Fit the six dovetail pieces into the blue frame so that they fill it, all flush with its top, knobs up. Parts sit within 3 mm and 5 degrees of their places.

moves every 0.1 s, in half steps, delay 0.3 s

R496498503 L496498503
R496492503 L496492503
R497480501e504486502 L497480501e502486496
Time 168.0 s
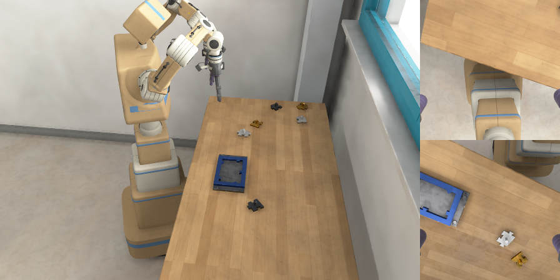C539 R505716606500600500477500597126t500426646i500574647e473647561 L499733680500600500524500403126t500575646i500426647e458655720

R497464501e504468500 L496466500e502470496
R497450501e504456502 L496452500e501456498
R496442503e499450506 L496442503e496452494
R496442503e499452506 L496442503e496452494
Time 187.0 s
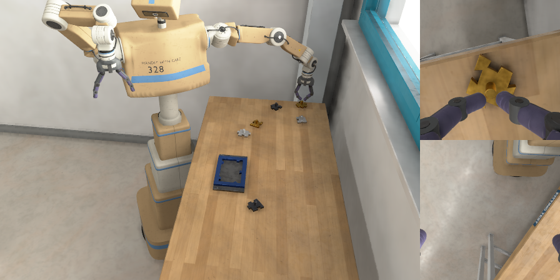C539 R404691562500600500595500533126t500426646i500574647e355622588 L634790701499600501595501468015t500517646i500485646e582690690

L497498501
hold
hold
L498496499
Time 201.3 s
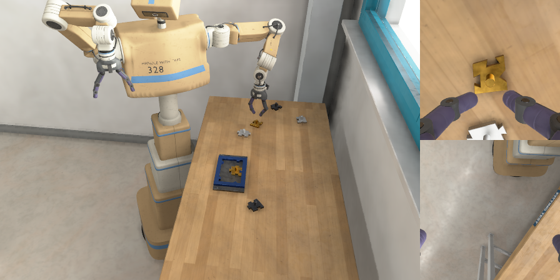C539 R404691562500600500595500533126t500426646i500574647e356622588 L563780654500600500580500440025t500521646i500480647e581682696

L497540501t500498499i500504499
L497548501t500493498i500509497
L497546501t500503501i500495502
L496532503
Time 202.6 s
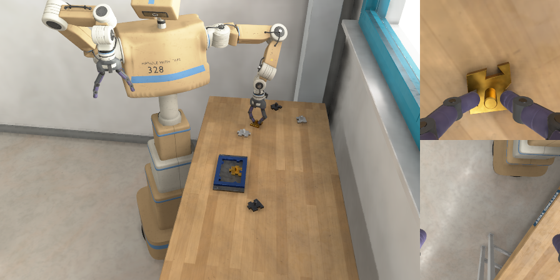C539 R404691562500600500595500533126t500426646i500574647e355622588 L563793654500600500580500440019t500518646i500482647e583685689

Lt500496500i500506500
Lt500495498i500507497
Lt500487493i500520489
Lt500478487i500532480
L497494501t500476486i500534478
L497488501t500476487i500534479
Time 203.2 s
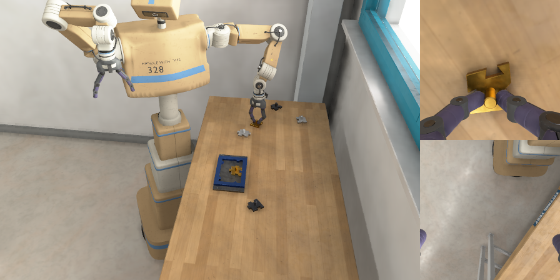C539 R404691562500600500595500533126t500426646i500574647e355622588 L562793654500600500580500440009t500514647i500488648e583685689

L497472501500504500500t500477488
L496450498500508500500t500480490i500531482
L492436489500516500500t500486494i500523488
L488430483500528500500t500489495i500519491
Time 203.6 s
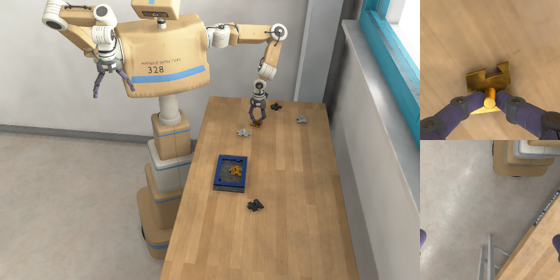C539 R404691562500600500595500533126t500426646i500574647e355622588 L562792654500600500580500440006t500512645i500489646e583685690

L484440473500536500500t500486494i500522489
L479462466501538498500t500483492i500525486
L475480459501540498500t500481491i500528484
L474490457500540500500t500478489i500531481
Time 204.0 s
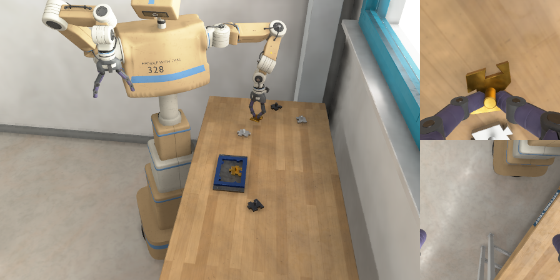C539 R404691562500600500595500533126t500426646i500574647e355622588 L561779651500600499570500429007t500513646i500489647e582682692

L474496457500542500500t500476488i500534479e506500427
L472498456500542500500e505500429
L472496456500540500500t500477488e502498430
L471496458500540500500e498504435
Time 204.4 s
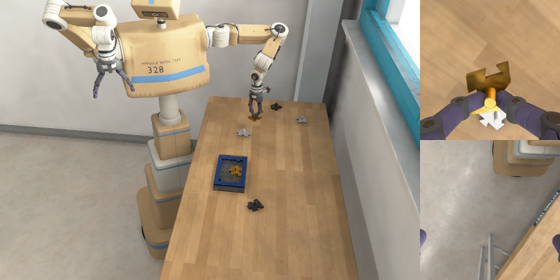C539 R404691562500600500595500533126t500426646i500574647e356622588 L557776643500600499548500412006t500512646i500489646e584683680

L474494457500540500500
L474496457500540500500
L474496457498540499500
L474496457498540499500
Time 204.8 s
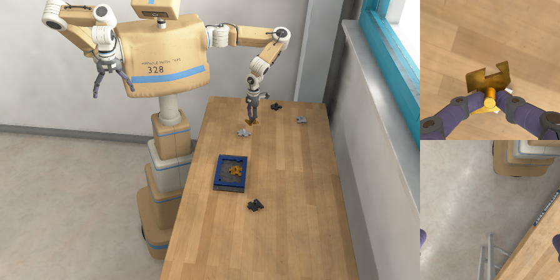C539 R404691562500600500595500533126t500426646i500574647e355623589 L552776633500600500520500402006t500512646i500489646e584684666

L474496457500540500500
L474496457500540500500
L474496457499540502500
L474496457497540501500
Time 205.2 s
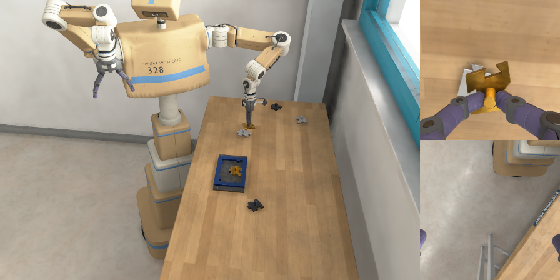C539 R404691562500600500595500533126t500426646i500574647e355622589 L547776624500600500492500400006t500512646i500489646e582684654

L473496458498540499500
L474496457498540499500
L474494457500538500500
L474494457500540500500e474492452
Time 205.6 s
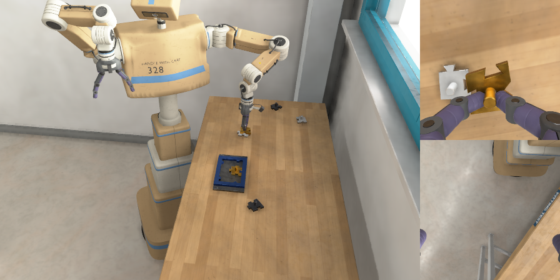C539 R404691562500600500595500533126t500426646i500574647e355622589 L542776615499600500463499407006t500512646i500489646e578685644

L474496457498540499500e471494453
L474496457498540499500e471492455
L474496457500540500500
L474496457500540500500
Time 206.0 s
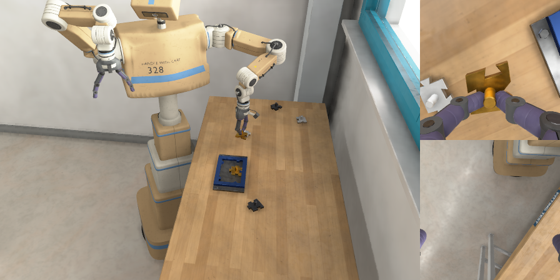C539 R404691562500600500595500533126t500426646i500574647e355622589 L537776605500600500439500421006t500512646i500489646e573684635

L474496457499540502500
L474496457497540501500
L474496457498540499500
L475496459498540499500
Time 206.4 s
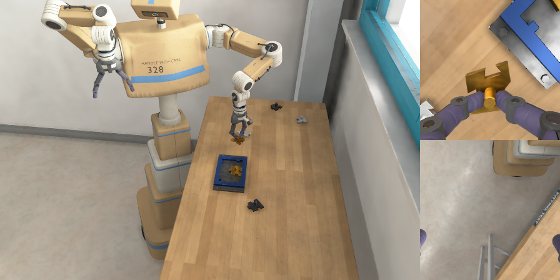C539 R404691562500600500595500533126t500426646i500574647e355622589 L532776596500600501419500441006t500512646i500489646e567683626

L476494458500540500500
L476494458498540499500
L474496457498540499500
L476496458498540499500
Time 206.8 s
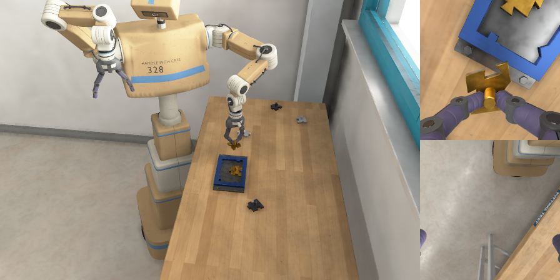C539 R404691562500600500595500533126t500426646i500574647e355622589 L527776587499600500406500467006t500512646i500489646e560682619

L477498460500540500500
L480502464500540500500
L482512472497538501500
L487524481497532501500
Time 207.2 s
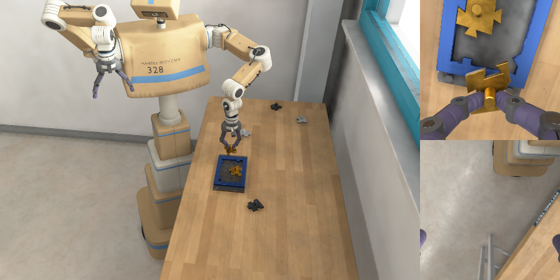C539 R404691562500600500595500533126t500426646i500574647e355622589 L522776577500600500400500495006t500512646i500489646e552681613

L494534490498522499500
L497538496500512500500
L499532502
L501520503
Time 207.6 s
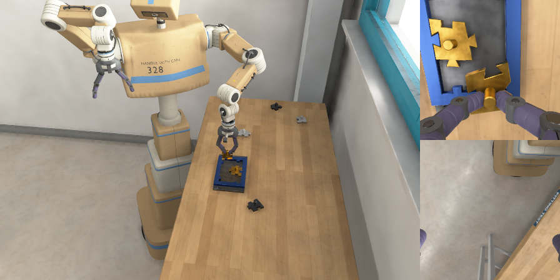C539 R403691562500600500595500533126t500426646i500574647e355622589 L519780571500600500402500520006t500512646i500489646e545684609

L501506503498500499500
hold
hold
hold
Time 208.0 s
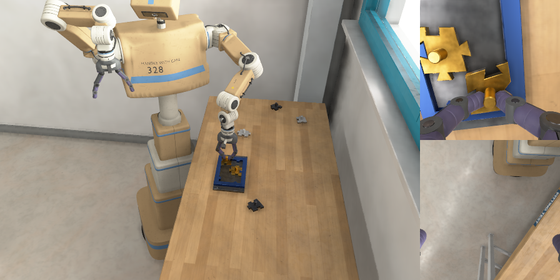C539 R403691562500600500595500533126t500426646i500574647e355622589 L519787571500600501403500523006t500512646i500489646e544687609

hold
L500496504
L502496505
hold
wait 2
